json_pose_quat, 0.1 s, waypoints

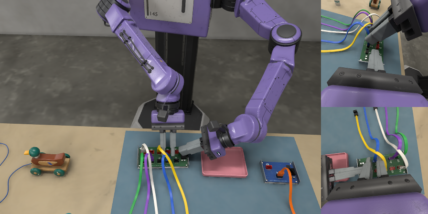R 670 122 859, 54 14 -83, 25 -97 0, 17. L 643 167 839, 20 -84 -51, -97 -25 2, 0. Camera 1124 213 1531, -67 -17 -72, -24 97 -1
{"right": {"position": [0.670, 0.122, 0.859], "rotation": [0.038, -0.949, -0.121, -0.288], "gripper": 0.017}, "left": {"position": [0.643, 0.167, 0.839], "rotation": [0.312, 0.689, -0.528, 0.386], "gripper": 0.000}}

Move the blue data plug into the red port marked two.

{"right": {"position": [0.685, 0.128, 0.855], "rotation": [0.038, -0.948, -0.121, -0.291]}, "left": {"position": [0.643, 0.167, 0.825], "rotation": [0.303, 0.697, -0.532, 0.372]}}
